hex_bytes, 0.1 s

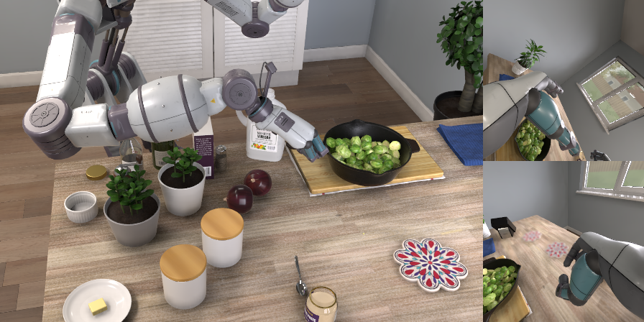R 182 788 1085, 37 85 38, 70 2 -72, 10, tips 24 37 134, 26 80 135, 9 54 93. L 343 557 1623, -14 16 -98, -99 -6 13, 119, tips 21 13 152, 30 -130 154, 6 -130 154. Camera 1067, 1 61 80, 100 -2 0

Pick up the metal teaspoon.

7A48188EA85478C6FFEA7800800800800800800800800800800800800800800800000800800800800800800800800800
